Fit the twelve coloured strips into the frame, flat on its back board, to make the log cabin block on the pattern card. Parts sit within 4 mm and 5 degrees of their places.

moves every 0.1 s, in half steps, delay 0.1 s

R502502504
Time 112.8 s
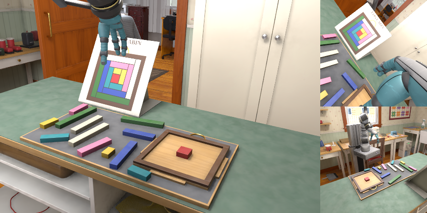C523 R473535415500600501524499597081t513490603i518589604m503590605e413497342

B504499494
B513497480
B525493462
B535490446
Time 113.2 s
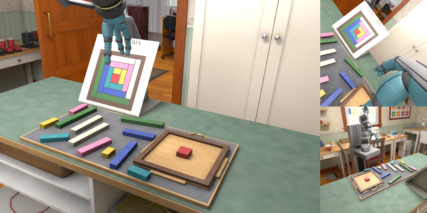C523 R478534414500600501527499596081t513490603i518589604m503590605e414497344

R505504507 B542487436
B543487434
B538488441
B529492455
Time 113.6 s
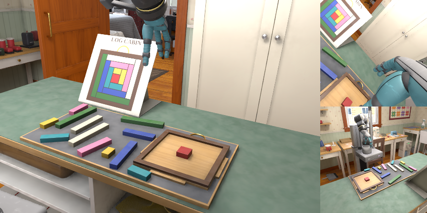C523 R501535415500600501543499590081t513490603i518589604m503590605e426497355

B517496474
hold
hold
hold
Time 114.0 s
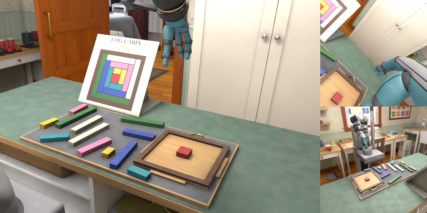C523 R510535413500600501548499587081t513490603i518589604m503590605e433497359

hold
hold
hold
R502502504
R502508504
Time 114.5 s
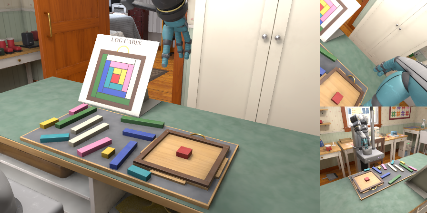C523 R510535414500600501548499588081t513490603i518589604m503590605e433497360

R502522504e471512485
R503540503e471530485
R503552503e472546483
R503550503e472548483
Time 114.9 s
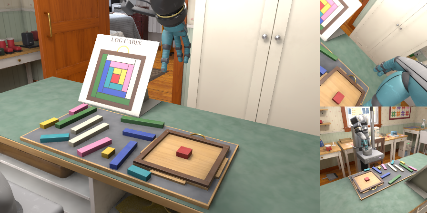C523 R510538414500600501548499588081t513490603i518589604m503590605e432499360

R503536503e472534483
hold
hold
hold
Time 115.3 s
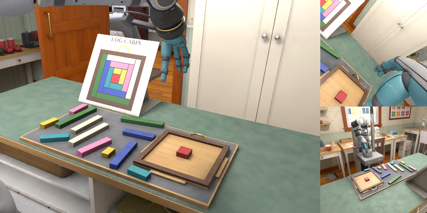C523 R510544414500600501548499588081t513490603i518589604m503590605e432506359

R502506504500496500500
R486524506500480500500t500506501i500494501m500494500
R465548512500462500500t500511501i500489501m500488500
R443574516499440501500t500511501i500488501m500488500
R429588520499426501500t500512500i500489500m500488500
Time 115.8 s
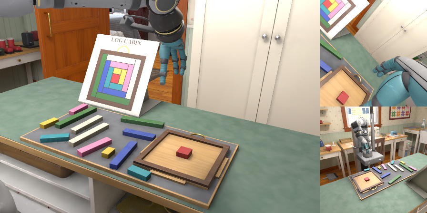C523 R508546414500600501541499591077t513495604i518583605m503584605e432506359

R422598522499418501500t500511500i500489500m500488500
R419600522500414500500t500504500i500498500m500498500
R418602520500414500500t501518498i500489499m500494499
R418600520500412500500t500504500i500497500m500497500
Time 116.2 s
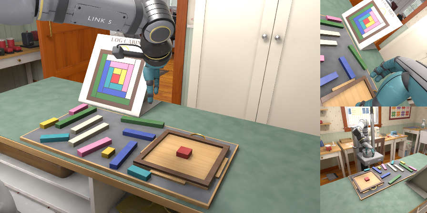C523 R495561417500600500500500600051t513507605i518571606m503571605e432506360

R419600519499414501500t500511499i500492499m500494499
R420600520499414501500t500496500i500501500m500498500
R420602520499414501500
R423602520500414500500
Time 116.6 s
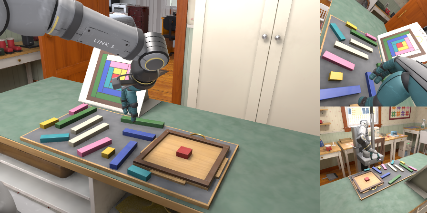C523 R482577420500600500454500589037t513516604i518565605m503567605e436507363

R433598518500422500500
R446588516500430500500
R464574511500446500500
R479558508500458500500
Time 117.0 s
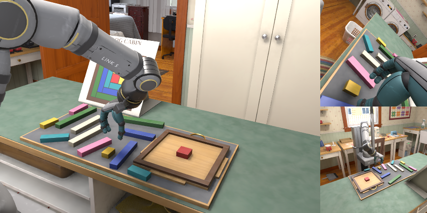C523 R470592423500600500420500560043t513512604i518567605m503567605e443511369

R490536505
R499520504
R503508503500496500500
hold
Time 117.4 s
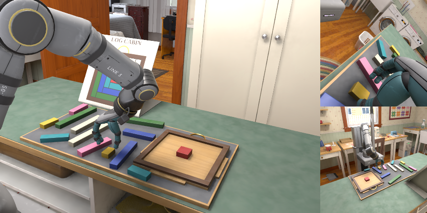C523 R467599424500600500411500545043t513511604i518567605m503567605e447513372

hold
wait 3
R506502505
R507504507
hold
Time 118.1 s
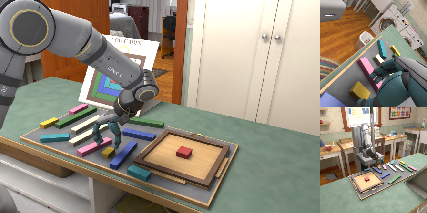C523 R467600424500600501410500544043t513511604i518567605m503567605e447513373

hold
R503502503
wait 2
R501518501t500504500i500496500m500497500
R500532500499498501500t500505500i500495500m500496500
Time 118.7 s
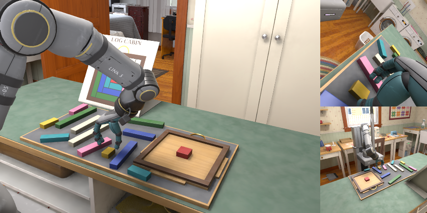C523 R467600424500600500410500544043t513511604i518567605m503567605e447514373

R500538500i500495500m500496500
R501532501t500504500i500495500m500496500
Rt500503500i500495500m500496500
Rt500503500i500495500m500496500
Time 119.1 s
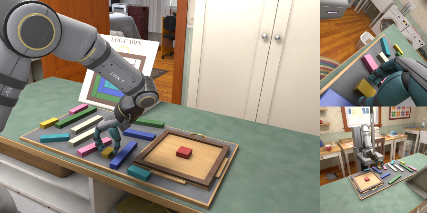C523 R467604423500600500410500543034t513516604i518562605m503563605e449515374

Rt499503500i500495500m500496500
Rt499503500i500495500m500496500
Rt500503500i500495500m500496500
Rt500503500i500495500m500496500
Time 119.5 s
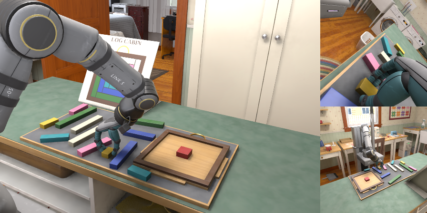C523 R467605423500600500410500543025t513519604i518556605m504558605e450515374

Rt500501500i500499500m500496500
R503500503t500499500m500496500
R504484501m500496500
R507464504499504499500t500503500i500497499m500501500
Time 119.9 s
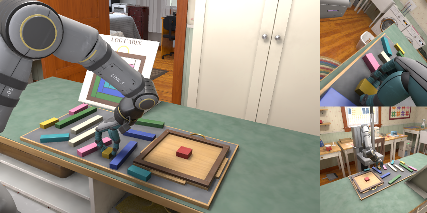C523 R467605423500600500410500543022t512519604i518554606m504554605e450515374

R524446506499524499500t501508499i500495499m500501500
R547438510499548499500t501509499i500494499
R576450514499568499500m500498500
R597470517497578497500m500497499
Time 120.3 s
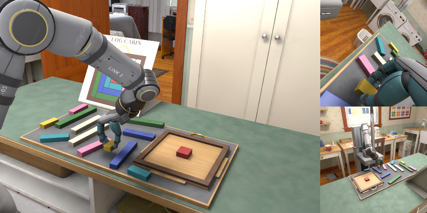C523 R469598424500600499415501552021t513521604i518553606m504555605e447513372

R609488519494582495500i499494498
R615498522491582495500
R616502520488582492500
R617504521487582494500
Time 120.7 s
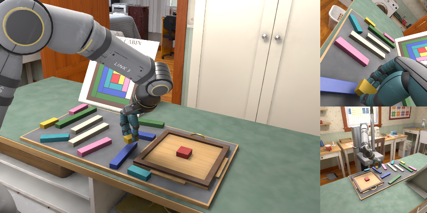C523 R485594426502600496445504583020t513520605i518552605m503554605e448513371

R617504521484580494500
R616502523481580494500
R616502523479580497500
R615504522477578499500
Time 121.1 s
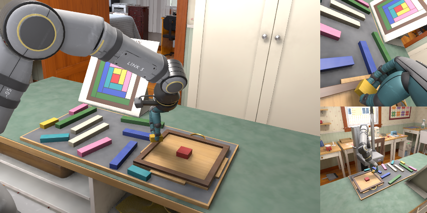C523 R503594429500599487486513598020t513520605i517552605m503554605e451516374

R610508520477574501500
R600512520476568503500
R580518518480556504500
R557522514483542504500
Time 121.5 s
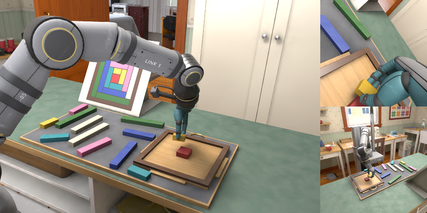C523 R519594431492597476526525593020t513520605i517552605m503554605e457524382

R535520509490526502500
R519512506
hold
hold
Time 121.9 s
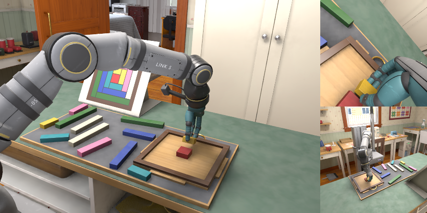C523 R526597432485595472543532584020t513520605i517552605m503554605e461530387

Rt500508498m500499500
hold
R506510505500502500500
R507526507503506503500
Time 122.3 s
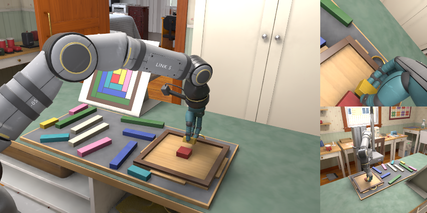C523 R526597432485595472543532584020t512521604i517552605m503554605e461530387

R506534505504506504500
R503530500
R501520499
R503514500500502500500
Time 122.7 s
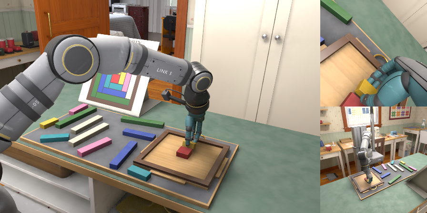C523 R526601432483595474545531584020t512521604i517553605m503554605e461531388

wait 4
Rt500504499i500497499
R506502505t500499500i500499500m500499500
Ri500501500m500501500
Rt500499500i500502500m500502500
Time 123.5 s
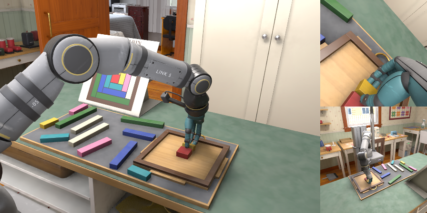C523 R526602432483595474546531583021t512520604i517553606m503554605e461531387

Rt500498500i500503500m500503500
R504498504t500497500i500503500m500504500
R504484504500498500500t500492500i500510500m500509500
R500466506503496500500t501492500i500512500m500511500
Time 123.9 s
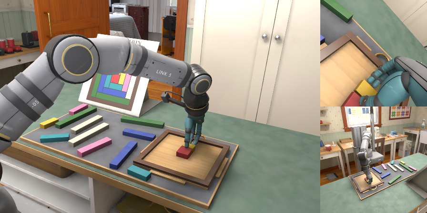C523 R526602432483595474546531583027t512517604i517556606m503558605e461531388

R472454513505484497500t501495500m500508500
R440454522510472495500
R399468533514460494500
R369482542517452493500
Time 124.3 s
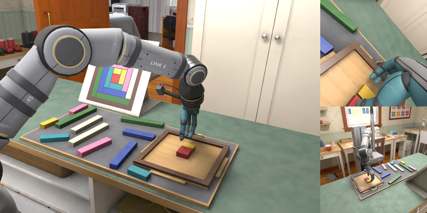C523 R520595434487596476538527588043t512511604i518567606m503567606e458527386

R350494546517446496500
R343498548517444496500
R341500546515442498500
R341502549515442498500
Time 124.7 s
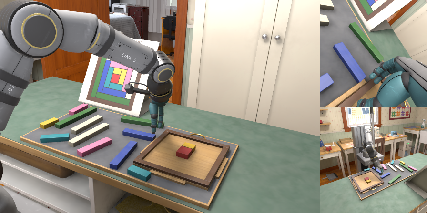C523 R497594441496598483512517598043t513511604i518568606m503567606e448517380

R343502548516442500500
R343502548514444502500
R343502548512444505500
R341502549510444504500
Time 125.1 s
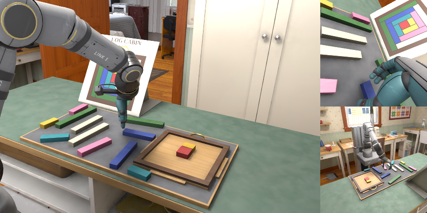C523 R471594448502600491481509598043t513511604i518568606m503567606e441512376

R343502550509442505500
R343502550509442505500
R344502549506442505500
R344500549506444505500
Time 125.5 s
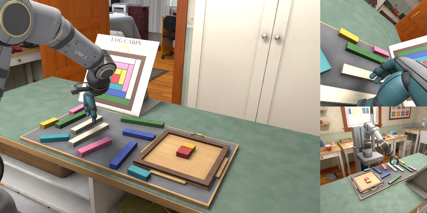C523 R446594456502600497451504587043t513511604i518568606m503567606e437511377

R351500547504446504500
R361502545504450504500
R379510540503456503500
R400518534500462503500
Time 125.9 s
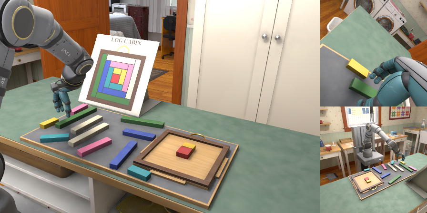C523 R422594463501600499428501569043t513511604i518568606m503567606e435513382

R431528524500470503500
R458532517500478503500
R481526510
R493516507501494501500
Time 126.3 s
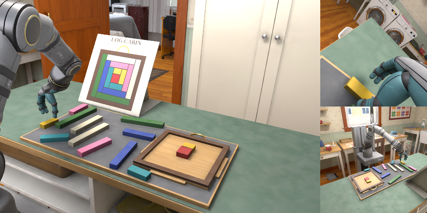C523 R410598466500600499417500556043t513511604i518568606m503567606e435517389

hold
hold
hold
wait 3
R500500506
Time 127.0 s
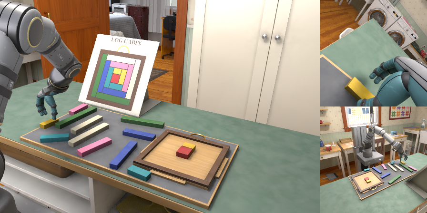C523 R410599466500600500416500555043t513511604i518568606m503567606e435518390

hold
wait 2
R497512503t500504500i500497500m500497500
R493524499500498500500i500498500m500499500
R493532499t500508499i500495499m500497499
